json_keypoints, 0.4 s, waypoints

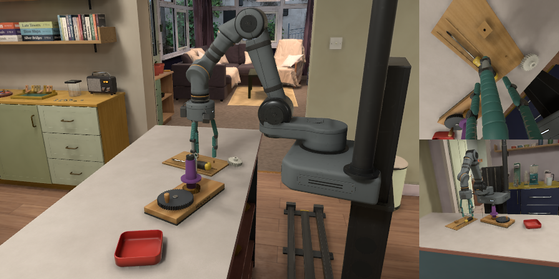R 477 53 64, 0 0 -100, -14 -99 0, 74. Base. Camera -56 1077 520, 42 -85 -33, -90 -43 -2
{"arm": {"points": [477.1, 53.6, 183.8, 483.8, 100.1, 63.8, 470.6, 6.9, 63.9]}, "base": [0.0, 0.0, 0.000]}

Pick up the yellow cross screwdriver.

{"arm": {"points": [477.7, 52.6, 169.4, 483.8, 99.5, 49.5, 470.6, 6.3, 49.3]}, "base": [0.0, 0.2, 0.000]}
